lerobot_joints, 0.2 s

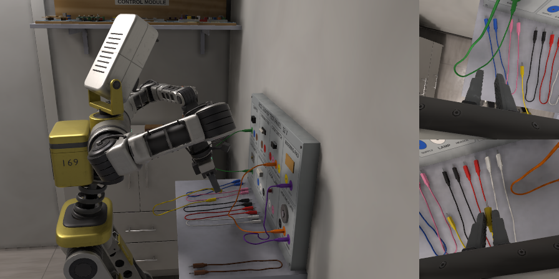R joints 115 20 -114 124 -100 72 -69, 384 -55 118, 38 -5 -93, -12 -99 0, 11. L joints 101 60 -88 129 86 -87 63, 394 196 182, 32 -4 -95, -13 -99 0, 20. Torso joints 420. Base. Camera 91 -1164 685, 22 92 -32, 97 -23 1
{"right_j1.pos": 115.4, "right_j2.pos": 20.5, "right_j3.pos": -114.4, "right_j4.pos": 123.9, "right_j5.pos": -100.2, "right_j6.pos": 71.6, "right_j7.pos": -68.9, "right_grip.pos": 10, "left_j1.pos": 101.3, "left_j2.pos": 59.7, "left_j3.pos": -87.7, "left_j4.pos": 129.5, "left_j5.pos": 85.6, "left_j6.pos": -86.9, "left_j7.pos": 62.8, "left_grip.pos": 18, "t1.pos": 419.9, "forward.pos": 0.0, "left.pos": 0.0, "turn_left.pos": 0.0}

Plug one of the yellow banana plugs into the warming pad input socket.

{"right_j1.pos": 113.1, "right_j2.pos": 23.0, "right_j3.pos": -117.1, "right_j4.pos": 123.9, "right_j5.pos": -103.0, "right_j6.pos": 69.9, "right_j7.pos": -70.5, "right_grip.pos": 0, "left_j1.pos": 101.3, "left_j2.pos": 59.6, "left_j3.pos": -87.7, "left_j4.pos": 129.5, "left_j5.pos": 85.6, "left_j6.pos": -87.0, "left_j7.pos": 62.8, "left_grip.pos": 18, "t1.pos": 420.0, "forward.pos": 0.1, "left.pos": 0.0, "turn_left.pos": 0.0}
